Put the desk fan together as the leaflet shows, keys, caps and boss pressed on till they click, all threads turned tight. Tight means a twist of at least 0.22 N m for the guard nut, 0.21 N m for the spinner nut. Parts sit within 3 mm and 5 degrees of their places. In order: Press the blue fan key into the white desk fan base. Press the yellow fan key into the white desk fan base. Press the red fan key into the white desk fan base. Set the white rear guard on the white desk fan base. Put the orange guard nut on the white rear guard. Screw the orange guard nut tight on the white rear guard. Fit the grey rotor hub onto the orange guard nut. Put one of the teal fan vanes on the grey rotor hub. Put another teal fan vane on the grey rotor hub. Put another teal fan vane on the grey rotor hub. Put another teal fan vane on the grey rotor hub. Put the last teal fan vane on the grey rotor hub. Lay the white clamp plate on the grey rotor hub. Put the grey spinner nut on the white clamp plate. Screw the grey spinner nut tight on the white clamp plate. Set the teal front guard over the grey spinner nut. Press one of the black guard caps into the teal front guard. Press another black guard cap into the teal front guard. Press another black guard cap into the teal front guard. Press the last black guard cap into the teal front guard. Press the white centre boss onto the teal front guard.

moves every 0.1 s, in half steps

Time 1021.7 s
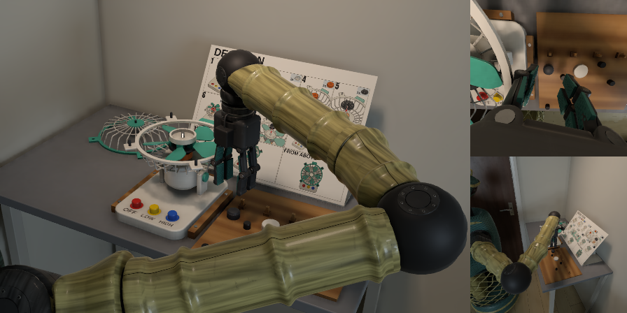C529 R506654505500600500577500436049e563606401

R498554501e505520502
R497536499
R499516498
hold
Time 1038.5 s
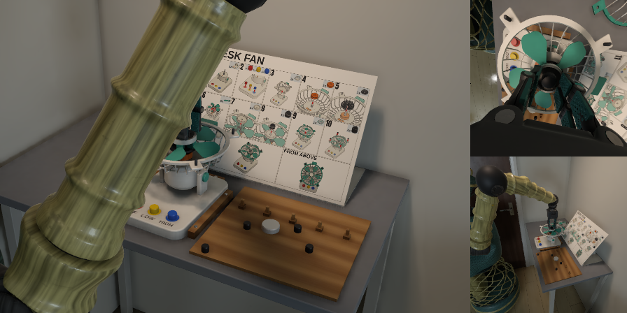C529 R478634527500600500551500586035e501530419

hold
R496498502500488500500e516508500
R498498501500448500500
R500500500500410500500e572548500
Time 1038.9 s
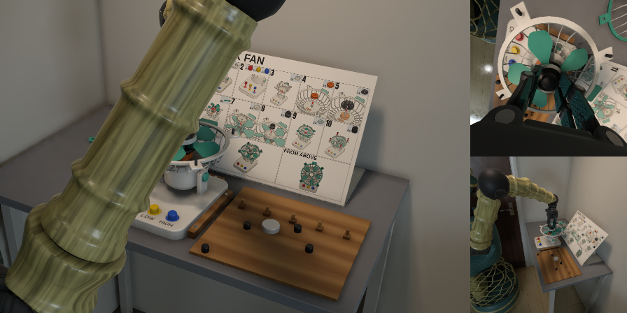C529 R477633527500600500527500596035e505532419

R500502500500392500500
R500502500498390501500e577560504
R497498499498390501500
R498500501498390501500e564558509
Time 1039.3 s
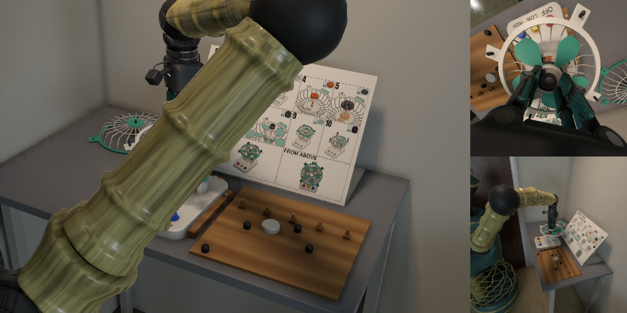C529 R477633527500600500446500584035e521544420

R500500500500390500500
R500500500500390500500e552554508
R497500499498390501500
R498502501498390501500e541552512
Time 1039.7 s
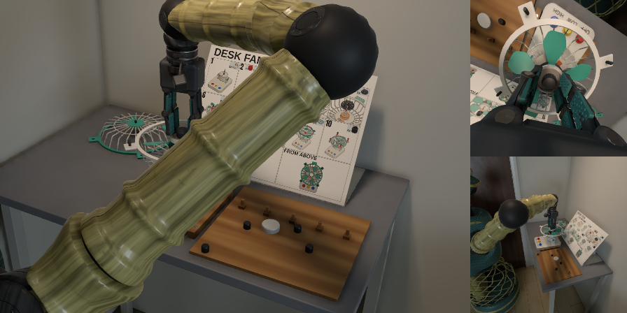C529 R477633527500600500401500516035e532556423

R498500501500390500500
R500500500500390500500e533546512
R497500499498392501500
R498502501498394501500e527542513
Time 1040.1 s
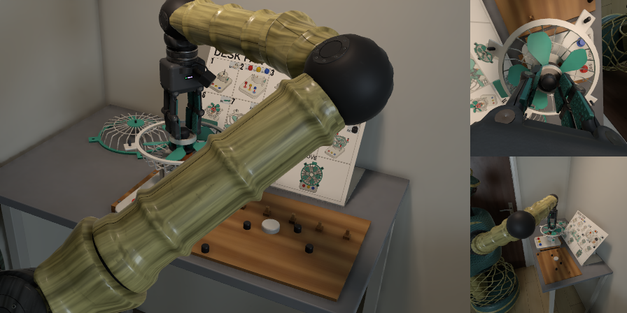C529 R477633527500600500421500439035e539566425

R498500501500394500500
R500498500500394500500e521536509
R497498499500396500500
R498500501500396500500e519536510
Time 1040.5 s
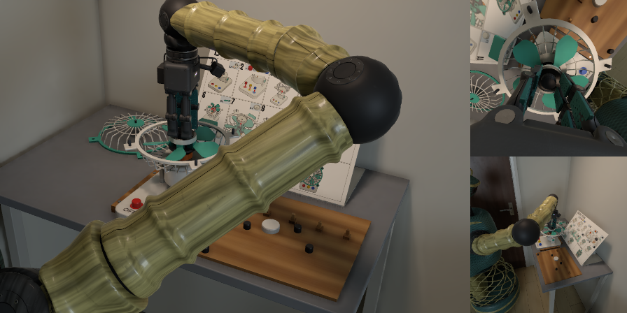C529 R477633527500600500489500401035e544574427

R500500500498396501500
R500502500498396501500
R498500501500394500500e515532510
R497498499500394500500
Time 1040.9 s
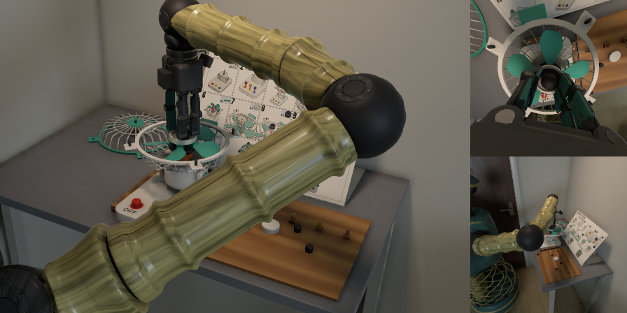C529 R477633527500600500564500423035e547580430

R499500498500396500500
R500500500500396500500e512528510
R498500501500394500500
R498502501498394501500e508528511
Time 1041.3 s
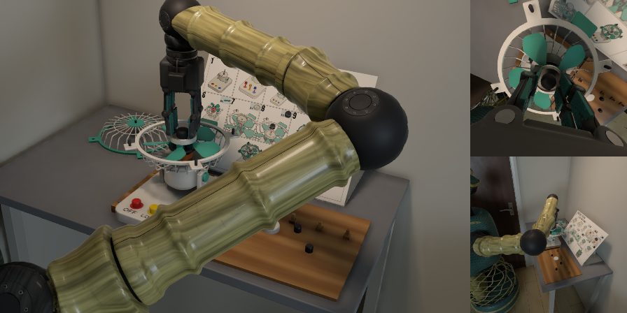C529 R477633527500600500598500482035e549586432

R499500498498416501500
R500498500500456500500
R498498501500488500481
hold
